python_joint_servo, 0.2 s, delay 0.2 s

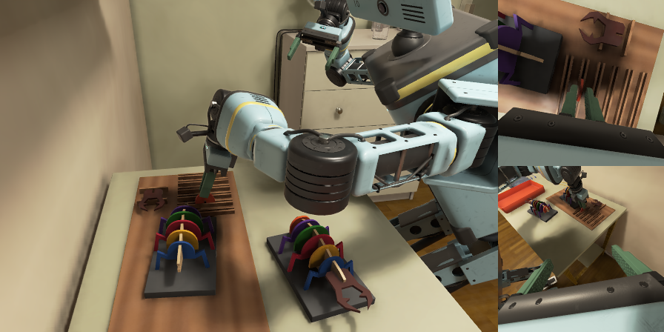R joints 90 57 -7 138 -72 85 0, 382 -186 268, 32 73 -60, 94 -31 13, 110. L joints 129 45 -93 104 74 -85 -102, 591 238 54, 30 10 -95, 31 -95 -1, 16. Torso joints 266. Base. Camera 369 927 519, 15 -86 -49, -98 -17 1
right.servo_j([1.568, 0.990, -0.131, 2.409, -1.248, 1.486, 0.005])
right.gripper.move(0.110)
left.servo_j([2.255, 0.777, -1.624, 1.807, 1.298, -1.489, -1.777])
left.gripper.move(0.016)
torso.move(0.266)
base.move(0.000, 0.000, 0.000)

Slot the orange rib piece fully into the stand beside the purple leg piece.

right.servo_j([1.566, 0.990, -0.130, 2.410, -1.249, 1.486, 0.004])
left.servo_j([2.240, 0.777, -1.629, 1.809, 1.284, -1.477, -1.772])
